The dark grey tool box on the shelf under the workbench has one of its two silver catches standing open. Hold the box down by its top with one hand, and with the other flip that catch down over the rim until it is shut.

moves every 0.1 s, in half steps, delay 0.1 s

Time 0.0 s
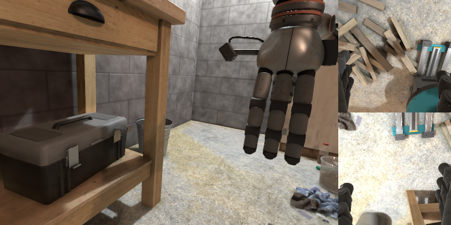C512 R604517426500600500449500414126t500425645i523574647m500574647r477574647e680460464 L542521322500600500551500586126t500576645i523426647m500426647r477426647e588468250

hold
B504500502
B513500507
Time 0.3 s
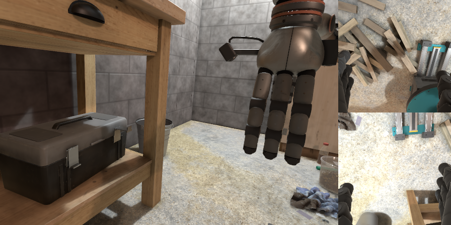C512 R604517426500600500449500414126t500425645i523574647m500574647r477574647e680460464 L542521322500600500551500586126t500576645i523426647m500426647r477426647e588468250

B526500513
B539500519
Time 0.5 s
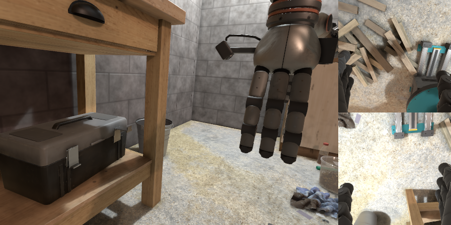C512 R600517426500600500450500413126t500425645i523574647m500574647r477574647e677460465 L540521321500600500550500587126t500576645i523426647m500426647r477426647e587468250

B549499524
B556498528
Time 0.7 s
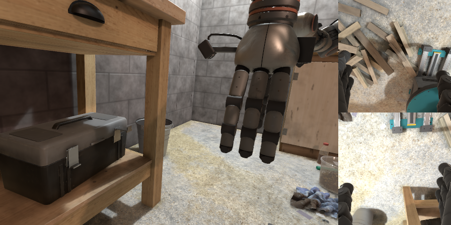C512 R588517428500600500453500412126t500425645i523574647m500574647r477574647e667460469 L532521321500600500547500588126t500576645i523426647m500426647r477426647e582468251

B560497530
B561495530
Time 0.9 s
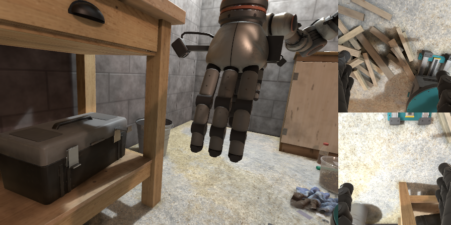C512 R573517431500600500457500410126t500425645i523574647m500574647r477574647e650460474 L521521321500600500543500590126t500576645i523426647m500426647r477426647e576468253

B558494529
B553494527
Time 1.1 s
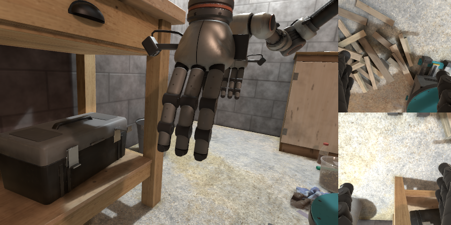C512 R557517433500600500461500408126t500425645i523574647m500574647r477574647e632460480 L511522322500600500539500592126t500576645i523426647m500426647r477426647e568468256

B545494523
B535494518
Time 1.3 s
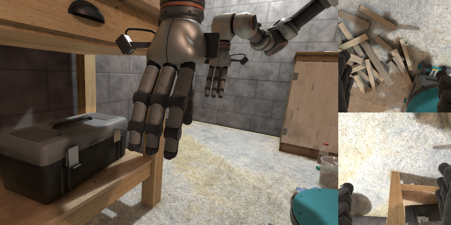C512 R544517435500600500465500406126t500425645i523574647m500574647r477574647e616460485 L502522321500600500535500594126t500576645i523426647m500426647r477426647e562468258

B523495512
B511498506
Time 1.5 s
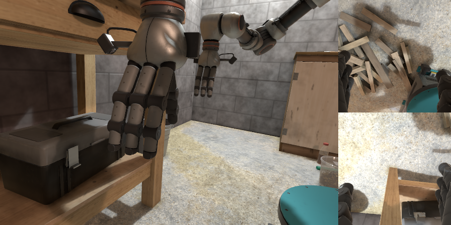C512 R536517436501600500467500406126t500425645i523574647m500574647r477574647e605460488 L497522321500600500533500595126t500576645i523426647m500426647r477426647e557468260

hold
hold
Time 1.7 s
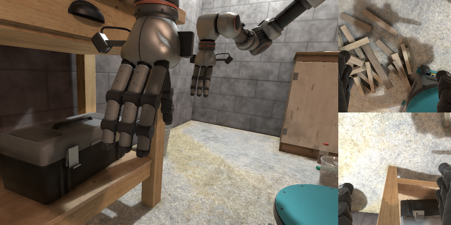C512 R534517436500600500468500405126t500425645i523574647m500574647r477574647e601460489 L496522321500600500532500595126t500576645i523426647m500426647r477426647e556468261

hold
hold
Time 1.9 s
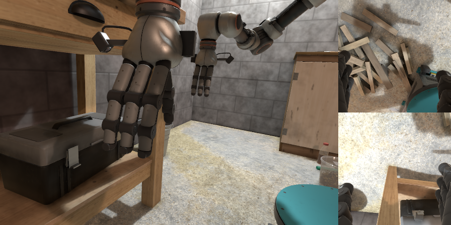C512 R534517436500600500468500405126t500425645i523574647m500574647r477574647e601460489 L496521321500600500532500595126t500576645i523426647m500426647r477426647e556468260

hold
hold
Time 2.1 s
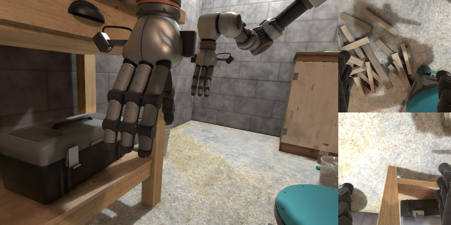C512 R534517436500600500468500405126t500425645i523574647m500574647r477574647e601460489 L496521321500600500532500595126t500576645i523426647m500426647r477426647e556468260

hold
Rt500502501i500499500m500499500r500499500
Rt500519507i500488505m500488505r500488505
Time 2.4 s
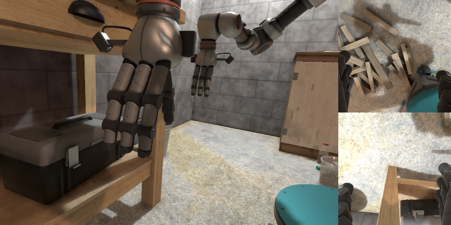C512 R534517436500600500468500405126t500425645i523574647m500574647r477574647e601460489 L496521321500600500532500595126t500576645i523426647m500426647r477426647e556468260

Rt500553510i500466510m500466510r500466510
Rt500583501i500451509m500451509r500451509
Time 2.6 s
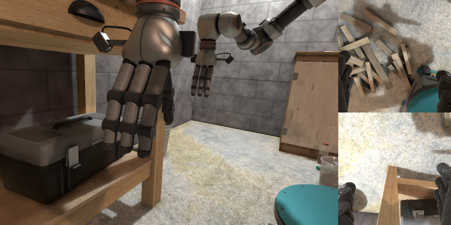C512 R534517436500600500468500405119t500432648i523568649m500568649r477568649e601460489 L496521321500600500532500595126t500576645i523426647m500426647r477426647e556468260

Rt500601477i500452505m500452505r500452505
Rt500577474i500462500m500462500r500462500
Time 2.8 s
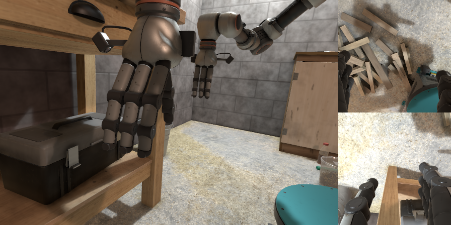C512 R534517436500600500468500405021t500493653i523531657m500531657r477531657e601460489 L496521321500600500532500595126t500576645i523426647m500426647r477426647e556468260

hold
Rt500520488i500492499m500491499r500492499
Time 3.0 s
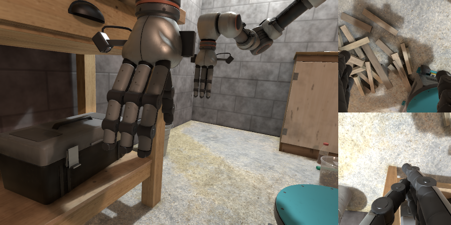C512 R534517436500600500468500405000t500518644i523517657m500529658r477517657e601460489 L496521321500600500532500595126t500576645i523426647m500426647r477426647e556468260

Rt500507495i500493495m500480494r500493495
Rt500495499i500494482m500476481r500494482
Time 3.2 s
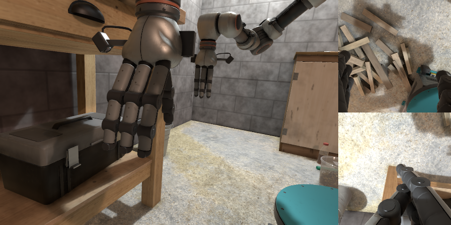C512 R534517436500600500468500405000t500522642i523511656m500532658r477511656e601460489 L496521321500600500532500595126t500576645i523426647m500426647r477426647e556468260

Rt500485501i500495464m500475462r500495464
Rt500482501i500504462m500485458r500504462
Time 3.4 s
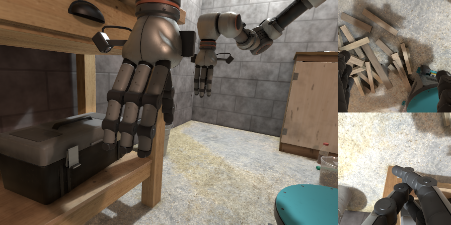C512 R534517436500600500468500405000t500519643i523503645m500527652r477503645e601460489 L496521321500600500532500595126t500576645i523426647m500426647r477426647e556468260

Rt500480502i500509471m500486465r500509471
Ri500509486m500488473r500509486
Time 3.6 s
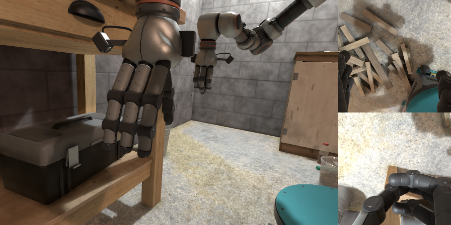C512 R534517436500600500468500405000t500506643i523506614m500515621r477506614e601460489 L496521321500600500532500595126t500576645i523426647m500426647r477426647e556468260

Rt500491501m500499490
Rt500495501i500503498m500500495r500503498
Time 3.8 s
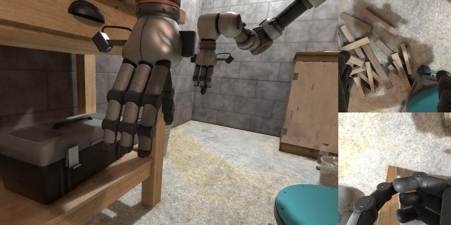C512 R534517436500600500468500405000t500501643i523509610m500514613r477509610e601460489 L496521321500600500532500595126t500576645i523426647m500426647r477426647e556468260

R498502499500500502500t500498501m500499497 L497502505500500502500t500496500i500504500m500504500r500504500
R489508497502500508500 L485504522504504507500t500490500i500510500m500510500r500510500
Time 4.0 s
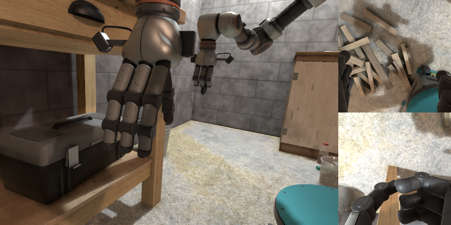C512 R534517436500600500468500405000t500499644i523511609m500514610r477511609e601460489 L496521321500600500532500595126t500576645i523426647m500426647r477426647e556468260

R480514493504498516500m500499499 L472510542506508515500t500488500i500512500m500512500r500512500
R470520489508498525500t500501500m500499499 L458516562510510524500t500490500i500511500m500511500r500511500
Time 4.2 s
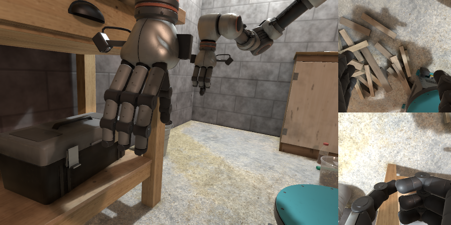C512 R532518435496600501468500405000t500498644i523511609m500513609r477511609e601461489 L493522325496600502534500594119t500569645i523433647m500433647r477433647e555469262

R466524488510498531500m500499499 L451518574512514530500t500492500i500511500m500511500r500511500
R462524487510498531500 L448518579512514530500t500493500i500511500m500511500r500511500
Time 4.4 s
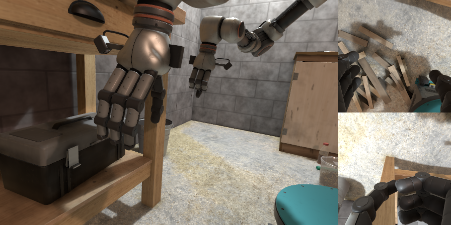C512 R528521434483598505469500405000t500499644i523511609m500513609r477511609e602463486 L487525334484598507540500592104t500562646i523441647m500441647r477441647e554472268

R462526487510498531500t500501501m500499500 L447518582514514531500t500494500i500511500m500511500r500511500
R462526487508498533500m500499500 L447520582514514531500t500494500i500511500m500511500r500511500e496516542
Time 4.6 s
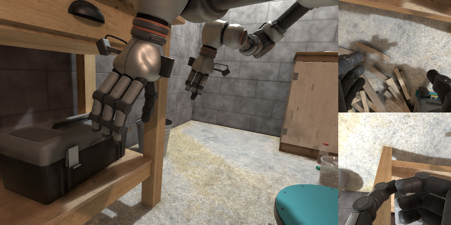C512 R524523433475596508469500405000t500499644i523511609m500512608r477511609e602464485 L482526341476596512543500590095t500560646i523447647m500447647r477447647e554473271

R462526487508498533500 L448520579514514531500t500493499i500511500m500511500r500511500
R462526487510498532500 L446518580514514531500t500492499i500504500m500504500r500504500
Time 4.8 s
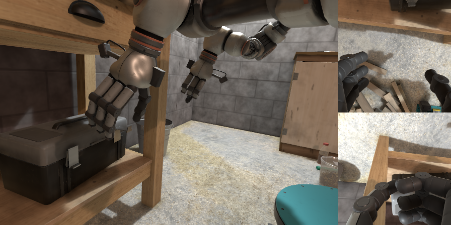C512 R518527431461591512470499404000t500500645i523511609m500512608r477511609e603468482 L474529353464591519549501587084t500556646i523454647m500454647r477454647e553476279

R462528487510498532500 L446520580514514531500t500491500i500504500m500504500r500504500
R462528487510498532500 L448520579514514531500t500490500
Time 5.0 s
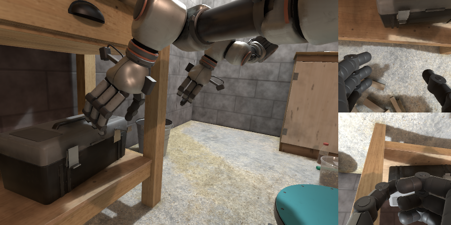C512 R515529430453587514471500404000t500500645i523511609m500512608r477511609e604469480 L469530359457587524553502585078t500552645i523456647m500456647r477456647e553477282

R464528487508496531500 L448520579514514531500t500498500i500503500m500503500r500503500e496512557
R464524489508496531500 L451518574512514530500t500501500i500500499m500500499r500500499e494508557
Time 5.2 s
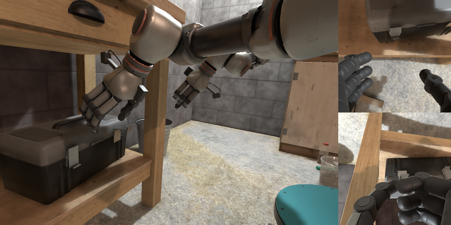C512 R510532428443580517472500404000t500500645i523511609m500511608r477511609e604472477 L463532368449580531557504582072t500547645i523458647m500458647r477458647e552478288

R471522491509498527500 L457516565511512526500t500497500i500501500m500501500r500501500
R477518491505498521500 L467512550509508520500
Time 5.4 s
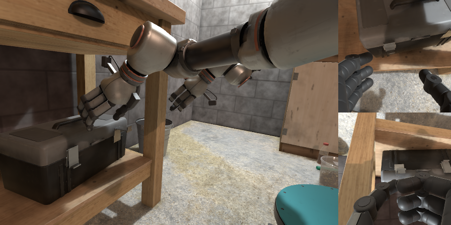C512 R506534427435573518473500404000t500500645i523511609m500511608r477511609e605474474 L458534376443574537561507579072t500548645i523458647m500458647r477458647e551479295

R484512494503498514500 L479510532508506515500
L489504515t500499500i500501500m500501500r500501500
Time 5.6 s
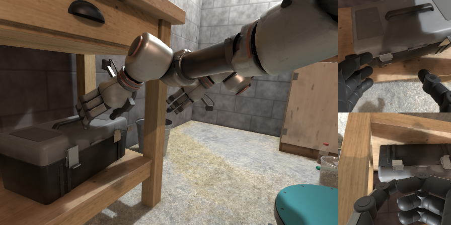C512 R504536427430568519473500404000t500500645i523511609m500511608r477511609e605476471 L455535381440569541562508578069t500546645i523459647m500459647r477459647e551480300

R500502500500500502500 Lt500490499i500506500m500506500r500506500
R500500500 Lt500498500i500500499m500500499r500500499
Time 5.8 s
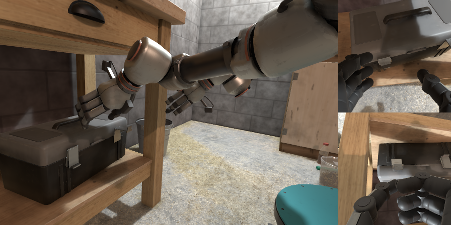C512 R503536426429567520473500404000t500500645i523511609m500511608r477511609e605476470 L454535382439567542563509577068t500545645i523459647m500459647r477459647e551480302

Li500499500m500499500r500499500
Lt500502500
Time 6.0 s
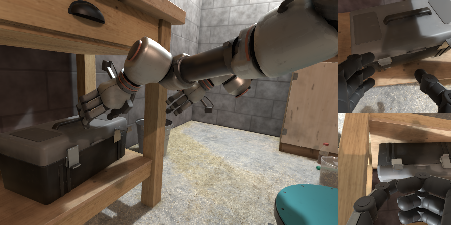C512 R503536426429567520473500404000t500500645i523511609m500511608r477511609e605477470 L454535382439567542563509577062t500541645i523461646m500461646r477461646e551480302

hold
R500498500e497504505 Le497506497
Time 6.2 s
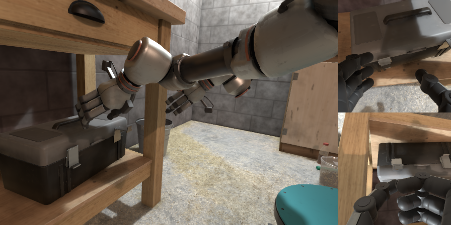C512 R503536426429567520473500404000t500500645i523511609m500511608r477511609e605477470 L454535382439567542563509577065t500542645i523459647m500459647r477459647e551480302

Re498510507 Le496512493
Re498514509 Le496516491
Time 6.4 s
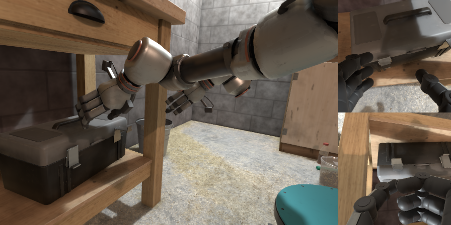C512 R503536426428567520474500404000t500500645i523511609m500511608r477511609e605477471 L454535382439567542563509577066t500542645i523459647m500459647r477459647e551480302

Re498516509 Le495518489
Re498520509 L500498500e493522489
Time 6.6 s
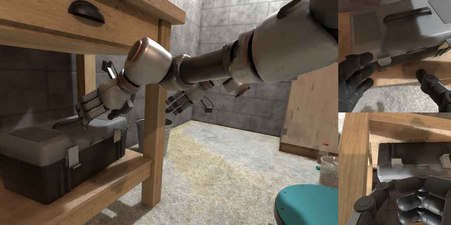C512 R503536426428567520474500404000t500500645i523511609m500511608r477511609e605478472 L454535382439567542563509577066t500542645i523459647m500459647r477459647e551482301

Re496524509 Le493526487
Re497526511 Le493528487
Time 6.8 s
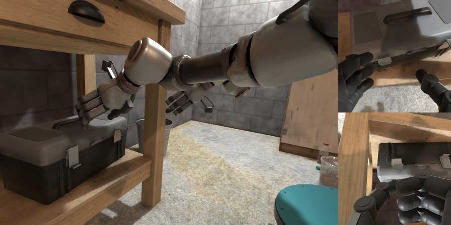C512 R504536426429567520474500404000t500500645i523511609m500511608r477511609e604481473 L454535382439567542563509577066t500542645i523459647m500459647r477459647e550485300

Re495528512 Le493530487
Re495530512 Le491532488
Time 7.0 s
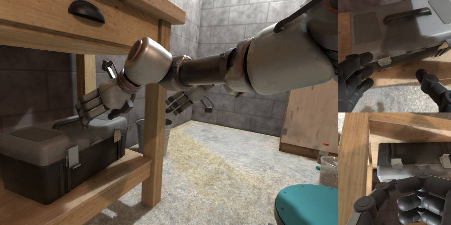C512 R503536426428567520474500404000t500500645i523511609m500511608r477511609e604483474 L454535382439567542563509577066t500542645i523459647m500459647r477459647e549488299

Re495532512 Le491532488
R500498500e494530510 Le489532490
